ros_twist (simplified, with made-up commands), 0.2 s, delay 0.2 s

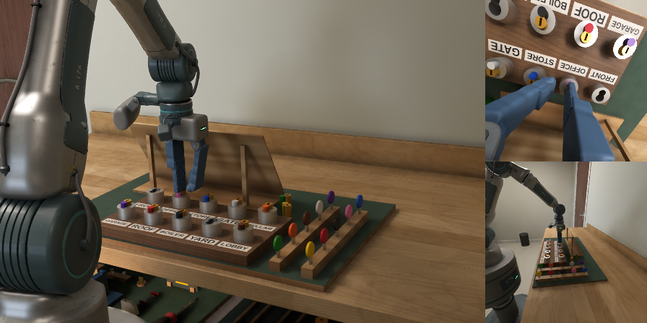R 439 280 78, 0 1 -100, -33 94 1, 20. Camera -228 -723 498, 61 74 -30, 76 -65 -5

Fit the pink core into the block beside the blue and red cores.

twist: {linear: {x: 0.004, y: -0.060, z: 0.047}, angular: {x: 0.01, y: 0.01, z: -0.11}}
gripper: {position: 0.035}
